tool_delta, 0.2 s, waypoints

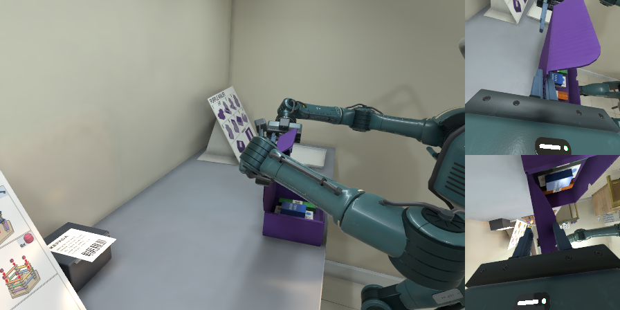R 162 317 889, -21 50 -84, 97 -1 -25, 41. L 110 306 720, 23 50 83, 97 -2 -26, 2. Base. Camera 480, 2 35 94, 100 -5 0

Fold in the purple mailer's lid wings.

R500499500501500500499 L501500502499500500498 B500500500
